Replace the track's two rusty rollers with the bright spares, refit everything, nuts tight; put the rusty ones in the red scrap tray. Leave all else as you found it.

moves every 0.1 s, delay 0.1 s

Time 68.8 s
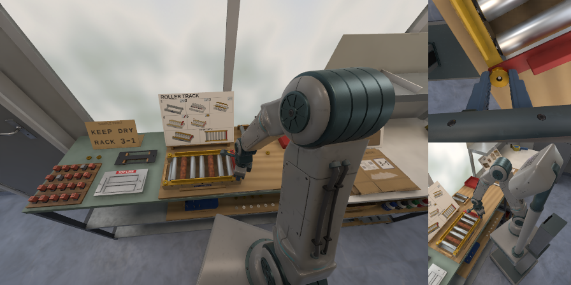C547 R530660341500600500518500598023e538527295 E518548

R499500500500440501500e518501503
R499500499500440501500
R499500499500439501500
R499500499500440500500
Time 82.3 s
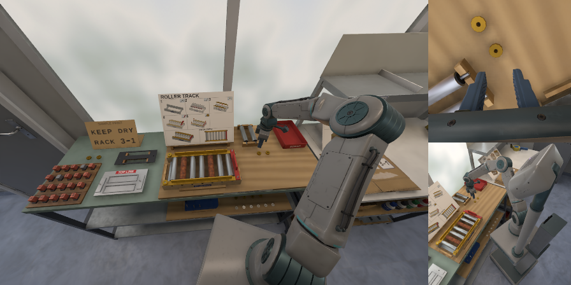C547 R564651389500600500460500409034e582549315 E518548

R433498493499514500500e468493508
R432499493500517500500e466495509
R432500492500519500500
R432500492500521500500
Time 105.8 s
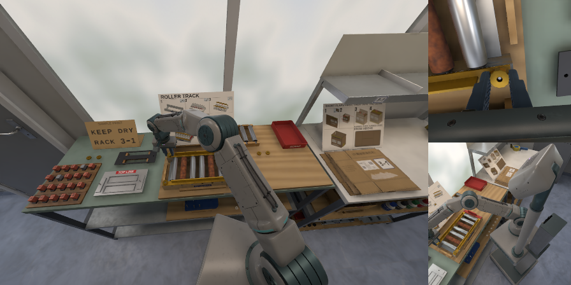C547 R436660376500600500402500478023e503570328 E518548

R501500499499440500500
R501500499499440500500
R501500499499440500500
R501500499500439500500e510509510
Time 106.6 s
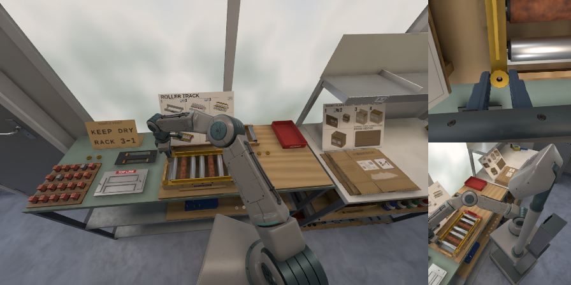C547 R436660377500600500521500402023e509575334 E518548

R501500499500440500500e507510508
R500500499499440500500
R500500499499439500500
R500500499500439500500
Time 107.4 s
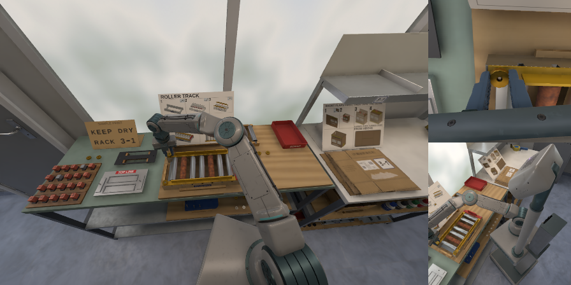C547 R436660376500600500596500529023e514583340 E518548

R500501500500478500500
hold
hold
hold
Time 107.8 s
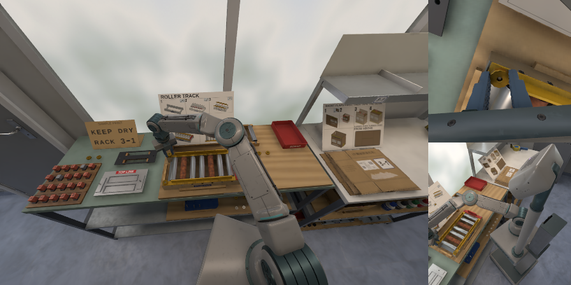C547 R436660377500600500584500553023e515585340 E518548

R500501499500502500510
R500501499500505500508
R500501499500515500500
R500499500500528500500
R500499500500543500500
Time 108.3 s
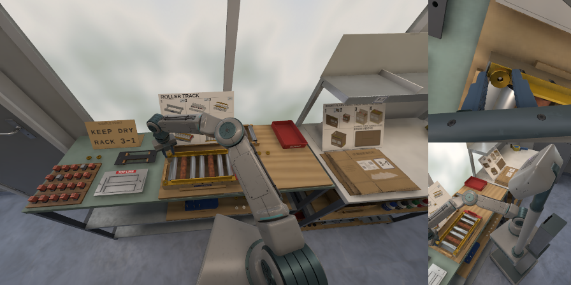C547 R436661376500600500591500542031e514584340 E518548

R500500500500553500500
R500500500500559500500e497493496
R500499500500560500500
R501500500500560500500
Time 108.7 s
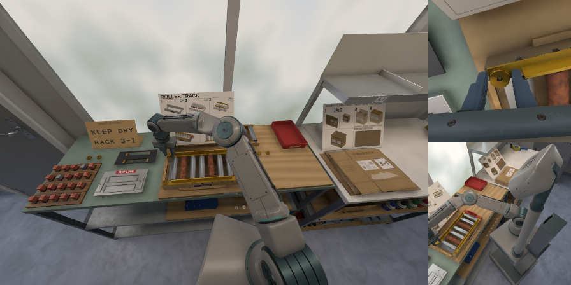C547 R436660376500600500595500470031e513581338 E518548

R501499500501560500500
R500499500500561499500
R500500500500561499500e493493493
R500500501500560500500
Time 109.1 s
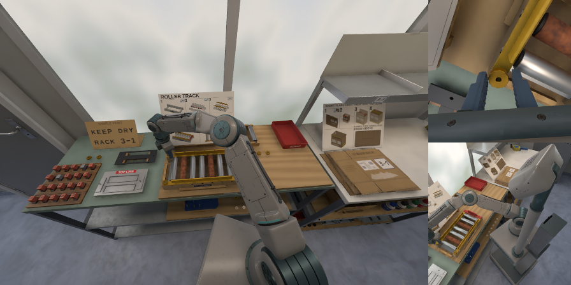C547 R436660377500600500541500409031e509577335 E518548

R501500500500560500500
R501499500500560500500
R500500499500560500500
R500500500500560500500e492493493
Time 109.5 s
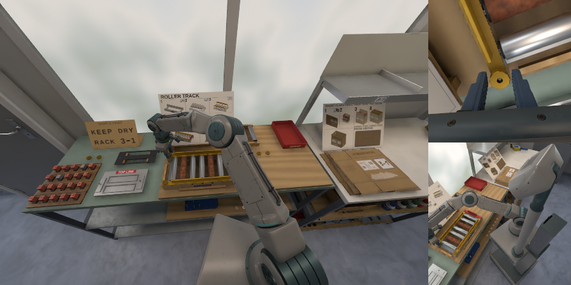C547 R436661377500600500461500408031e507573332 E518548

R500499500500560500500
R500500500500560500500
R500500500500560499500
R500499500500561500500
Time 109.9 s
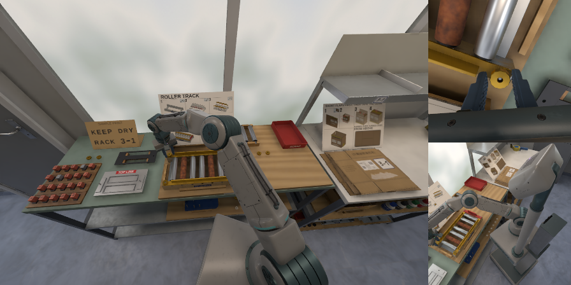C547 R436661376500600500405500467031e503570328 E518548

R501499500500561500500e492495492
R501500500500560500500
R500500500500560500500
R500500500501560500500
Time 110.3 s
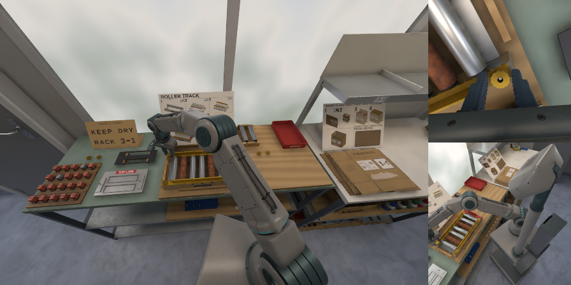C547 R436660376500600500413500549031e499568325 E518548

R500500500501560500500
R501500500500560500500
R500499500500559500500e491498492
R500499500500550500500
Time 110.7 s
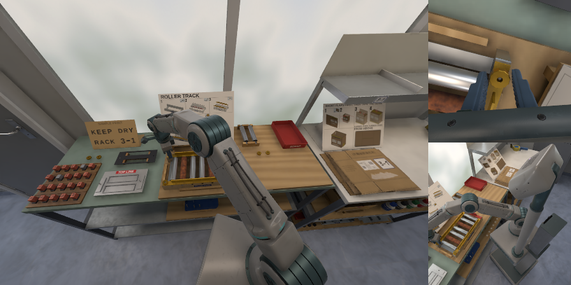C547 R436661376500600500467500595031e495567321 E518548

R500499500500537500488
R500500500500519500500
R500500500500504500500
R501500500500487500500
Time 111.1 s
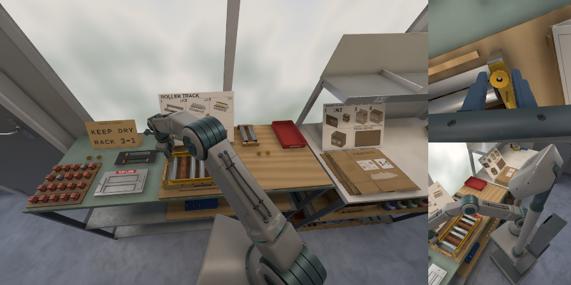C547 R436660376500600500520500598031e493567319 E518548

R501500500500473500500
R501500500500457500500
R501500500500446500500
R501500500500441500500
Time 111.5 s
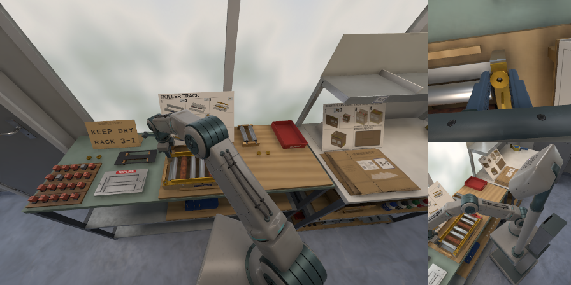C547 R436660376500600500478500597023e496567322 E518548

R501500500500440500500
R501500500500440500500
R501500500500440500500e512506513
R501500500500440500500
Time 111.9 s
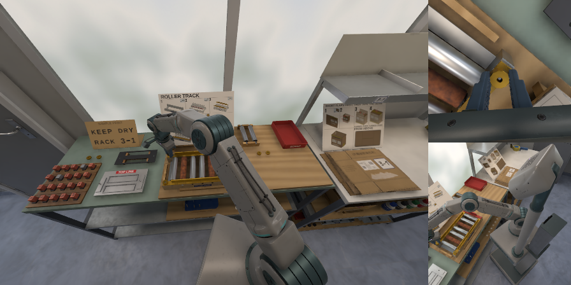C547 R436660377500600500413500549023e500568325 E518548

R500500500499440500500
R500500499500439500500
R500500499500439500500
R500500499500440500500
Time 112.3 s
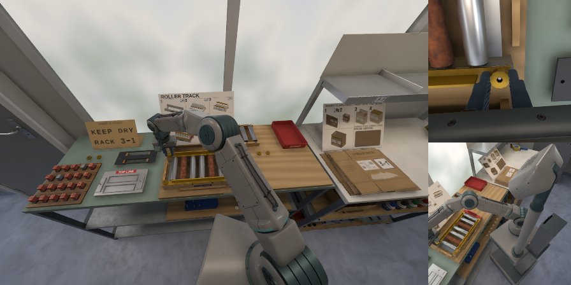C547 R436660377500600500402500479023e503570329 E518548

R501500500500440500500
R501500500500440500500e510510511
R501500500500440500500
R500500499500440500500
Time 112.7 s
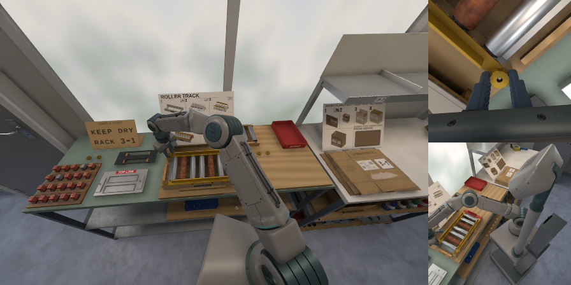C547 R436660377500600500450500413023e507573332 E518548

R500500499500439500500
R500500499500439500500
R500500499500440500500
R500500499500440500500
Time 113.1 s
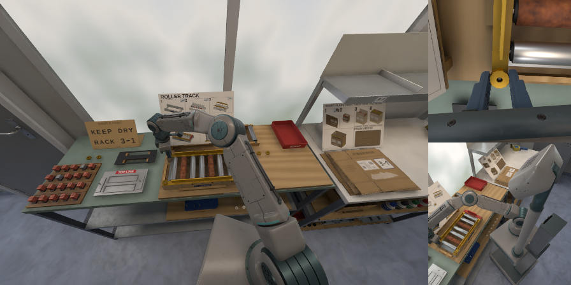C547 R436660377500600500531500405023e510576335 E518548

R500500499499440500500e507512508
R500500499499439500500
R500500499500439500500
R500500499500440500500
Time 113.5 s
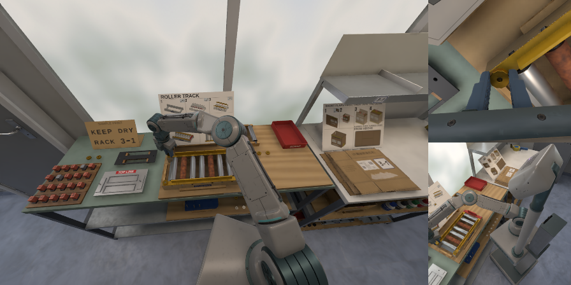C547 R436660377500600500591500459023e513580338 E518548

R500500499500442500500e506511506
R500501499499450500500
R500500499499462500500
R500499499500478500500
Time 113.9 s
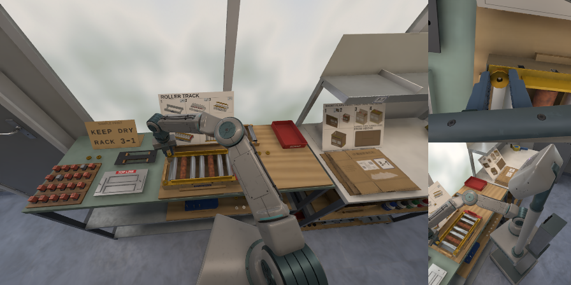C547 R436660377500600500591500542023e514585340 E518548

R500498499
hold
hold
hold
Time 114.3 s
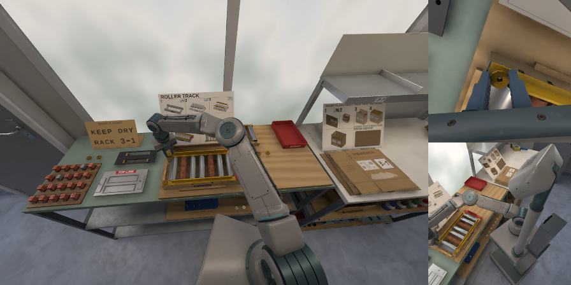C547 R436660377500600500585500553023e515584340 E518548

R500490499
R502479499
R511469501500502500500
R524469503500505500500
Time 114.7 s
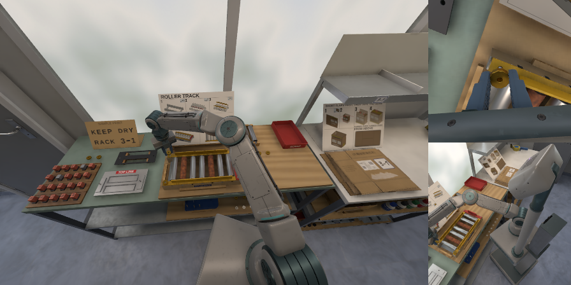C547 R438653377500600500585500553023e517580339 E518548

R543478505499509500500
R558489506499513500500e553478503
R567497507499519500500e559480501
R569499508500524500500
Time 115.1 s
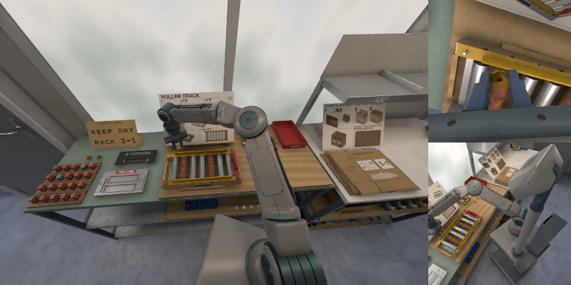C547 R455647378500600500591500541023e529573340 E518548

R568500507500529500500
R568499507500533500500
R568500507499539500500
R568499507499543499500
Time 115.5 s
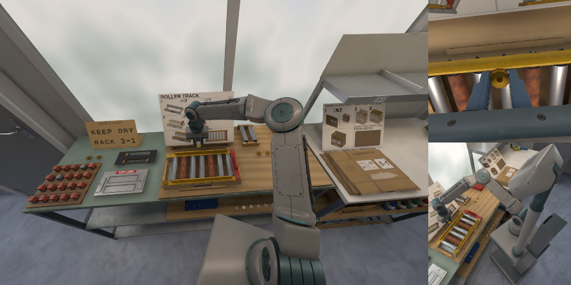C547 R485647382499600500600501492023e555561334 E518548

R568499507499548499500e535480479
R568499507500551499500e532480478
R568500507500553500500e528482478
R568500507500551500500e524483478
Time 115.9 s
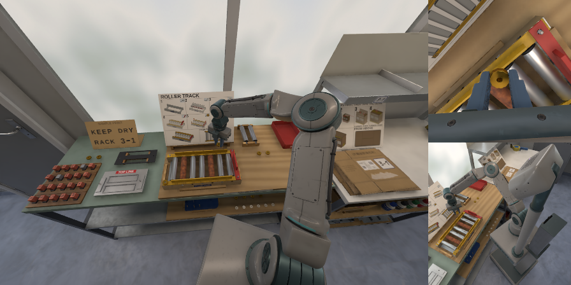C547 R509647384500600500578500437023e565555328 E518548

R567500507500547500500e522486479
R568500507500543499500e521489482
R567502506500538499500
R564507507500533500500
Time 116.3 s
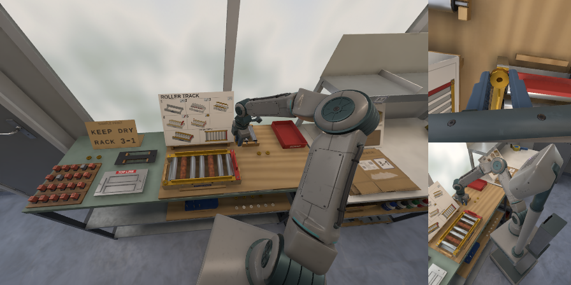C547 R540648387500600500518500402023e577549318 E518548

R551525505500527500500
R535543504500522500500
R516551502500516499500
R505546500500512499500
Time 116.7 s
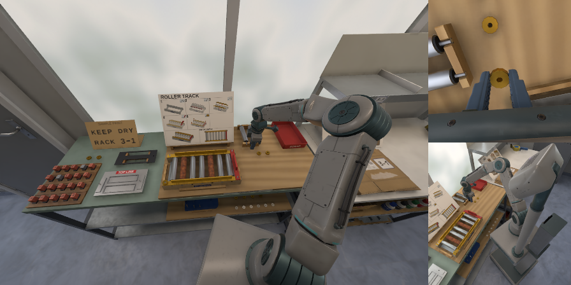C547 R555662389500600500485500401023e581554320 E518548

R500535499500507500500
R499526499500504500500
R500519500
R499513500
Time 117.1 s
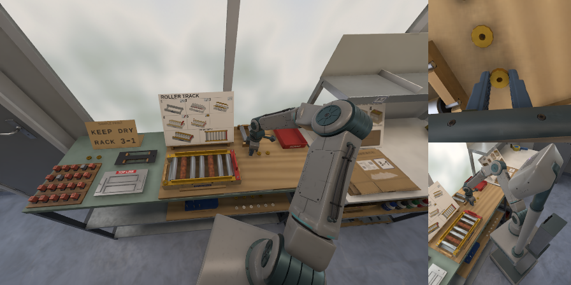C547 R556673389500600500478500402023e581559325 E518548

R500507500
hold
hold
R500500500
hold
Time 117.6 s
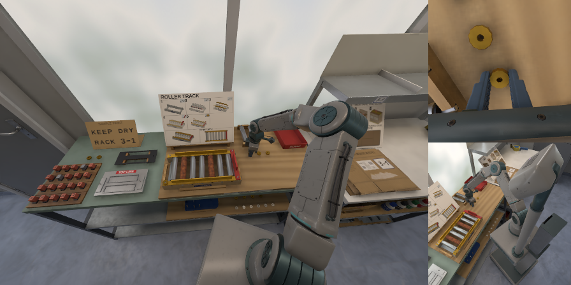C547 R556675389500600500478500402023e581560326 E518548

hold
hold
R500500500500500500511
hold
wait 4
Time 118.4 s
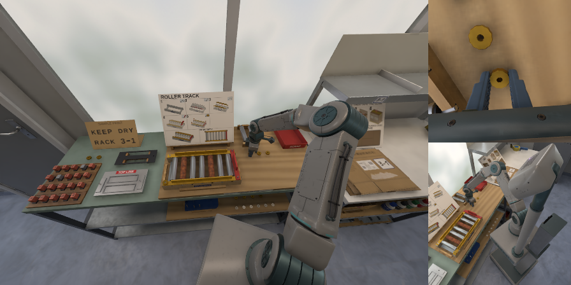C547 R555675389500600500478500402034e581560326 E518548

R500497500
R500488500
R501475500
R501459500500502500500
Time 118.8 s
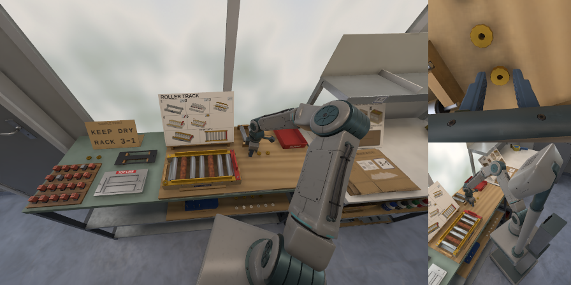C547 R555672389500600500478500402034e580559325 E518548

R495449498500504500500
R482445492500506500500
R467454484500507500500
R451472477500510500500
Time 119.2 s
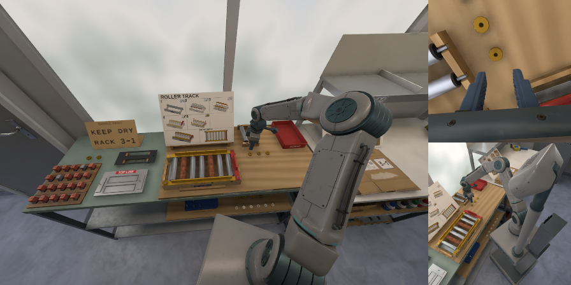C547 R549650386500600501471501404034e575546315 E518548

R440490472499512500500
R435499470499515500500
R436500469500517500500
R436500468500519500500e466489496
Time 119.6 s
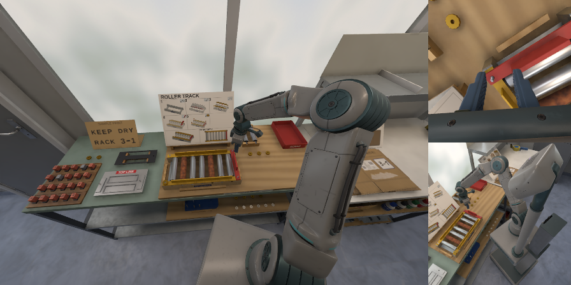C547 R524648374500600500453500412034e561539312 E518548

R436500469500521500500
R435500470499523501500
R436500470500524501500
R436499469500524500500
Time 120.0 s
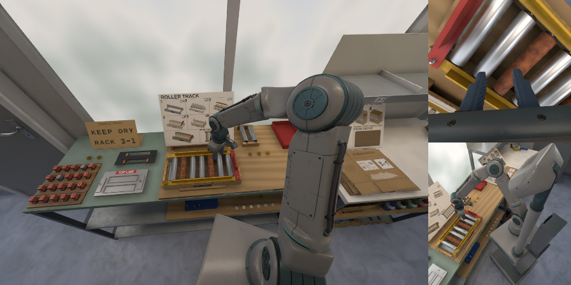C547 R502648363500600500431500427034e550537311 E518548

R436500469500523500500
R435500469500521500500
R436500469500518500500
R436500469500516500500
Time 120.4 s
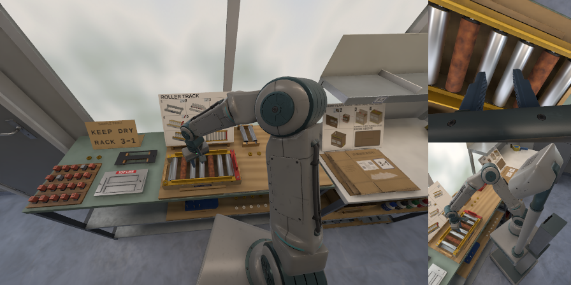C547 R473648349501600500411501454034e530536309 E518548

R437500470500514501500
R438501471500512501500
R445503474500509500500
R457508480500507500500
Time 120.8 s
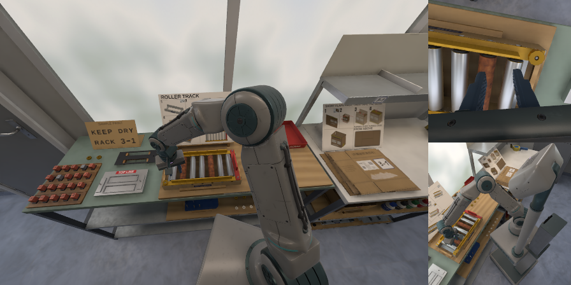C547 R448649338500600500405500470034e514540308 E518548

R471513486
R485516492500502501500
R494514496e493509506
R498508499
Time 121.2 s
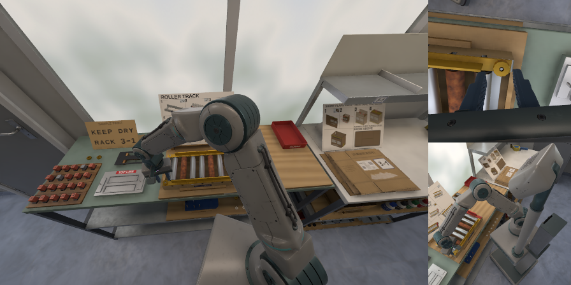C547 R440654334500600500403500474034e507544309 E518548

hold
hold
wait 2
R500505501
R500509502
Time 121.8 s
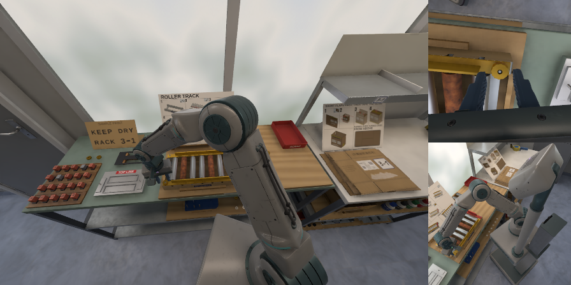C547 R440655334500600500404500474034e507545309 E518548

R500513502
R500512501
R500510499
R500507499
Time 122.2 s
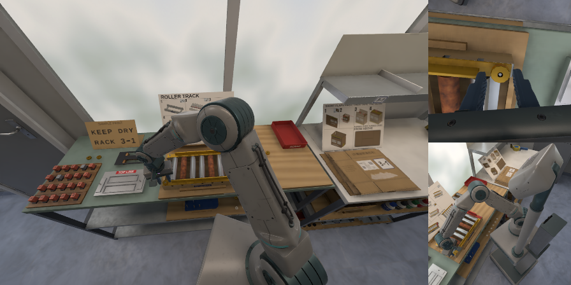C547 R440660334500600500403500474034e505547311 E518548

R500504500
R500502500
hold
R501500500500501500466
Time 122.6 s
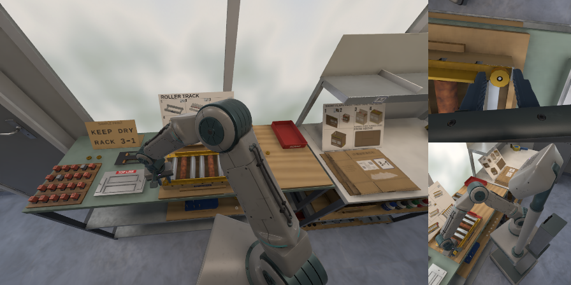C547 R440661334500600500403500474034e505548311 E518548

R501500500
hold
hold
R500500500500498500500
R500500500500488500500
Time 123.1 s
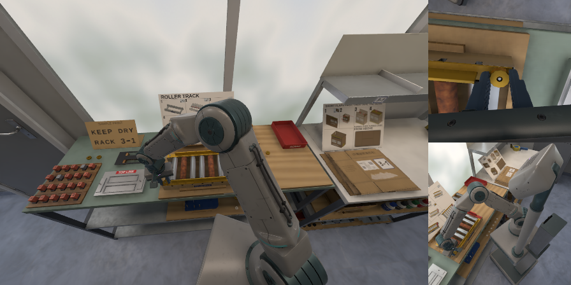C547 R440661334500600500403500474024e505548311 E518548

R500500500500475500500
R500500500500460500500
R500500500500448500500
R500500500500441500500
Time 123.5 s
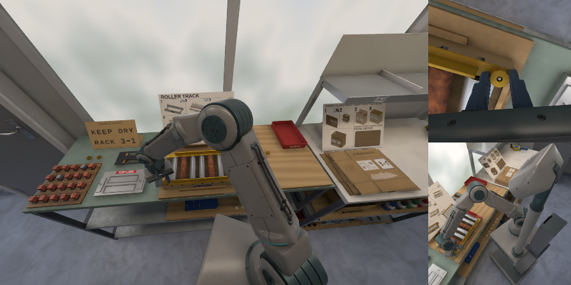C547 R440661334500600500421500438024e507550315 E518548

R501500500500440500500e514512520
R501500500500440500500
R501500500499440500500
R500500500499440500500
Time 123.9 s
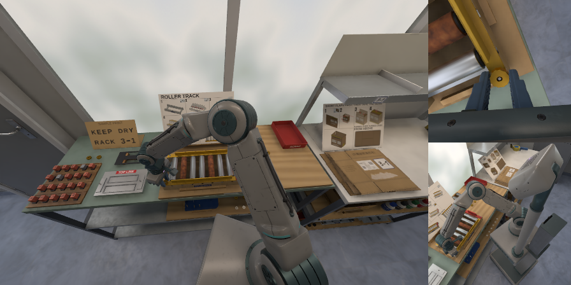C547 R440661334500600500493500400024e512554322 E518548

R500500499500440500500
R500500499500440501500
R500500499499440500500
R500500499499440500500e511518517
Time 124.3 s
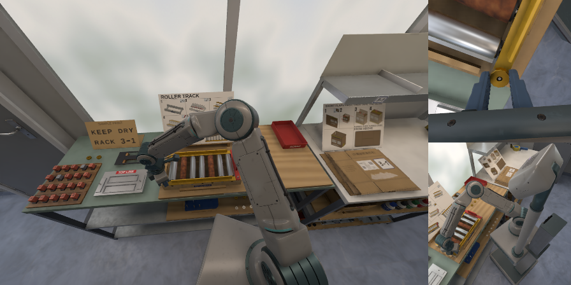C547 R440661334500600500561500421024e515558326 E518548

R500500500499440500500
R500500500499440501500
R500500499500440501500
R500500499500440501500e508518513
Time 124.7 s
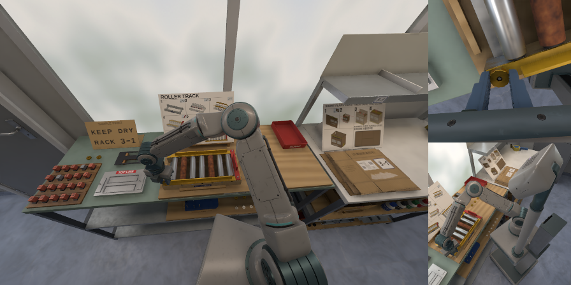C547 R440661334500600500600500491024e519565333 E518548

R500500499500441500500
R500500500500451500500
R500500500500464500500
R499500500499480500500
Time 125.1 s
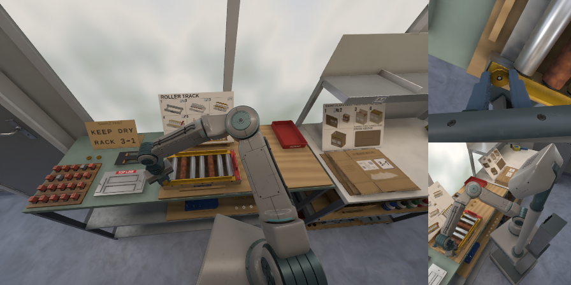C547 R440661334500600500573499569023e522572337 E518548

hold
hold
hold
R500500500500502501510
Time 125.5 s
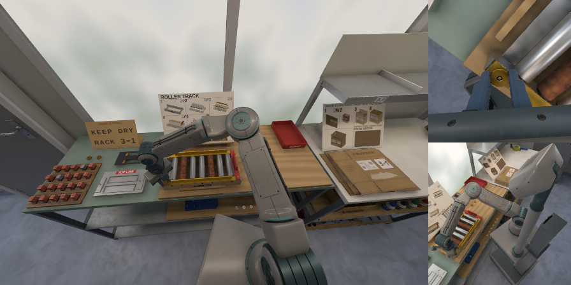C547 R440661334501600500564500577023e522573338 E518548

R500500500500505501508
R500500500500516500500e500498499
R500500500500528500500
R500500500500542500500
